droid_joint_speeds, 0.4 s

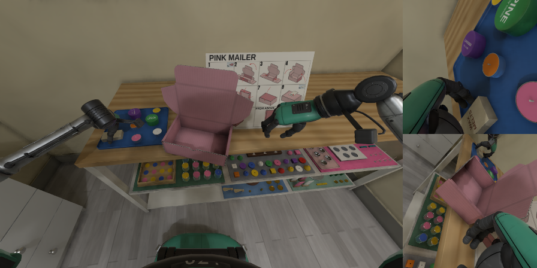R joints 21 58 -1 121 86 -82 -46, 434 -247 107, 20 -5 -98, 25 97 0, 31, tips 15 24 124, 24 70 126, 7 70 126, -10 40 66, -22 39 60. L joints 41 62 -43 113 22 -88 44, 507 371 22, -9 43 -90, -97 -23 -1, 58, tips 15 -10 124, 23 -83 125, 7 -84 125, -10 -40 66, -21 -39 59. Torso joints 242. Base. Head 0 41. Camera 139 0 441, 66 0 -75, 0 -100 0

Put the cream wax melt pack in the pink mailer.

[0.00, 0.00, 0.00, 0.00, 0.00, 0.00, 0.00, 0.67, 0.000, 0.000, 0.000, 0.000, 0.000, 0.000, 0.000, 0.000, 0.000, 0.000, 0.000, 0.000, 0.000, 0.000, 0.000, 0.00, 0.00, 0.00, 0.00, 0.00, 0.00, 0.00, 0.52, 0.000, -0.018, 0.000, 0.000, 0.016, 0.000, 0.000, 0.018, 0.000, 0.000, 0.000, 0.000, 0.000, 0.000, 0.000, 0.000, 0.000, 0.000, 0.000, 0.00, 0.00]
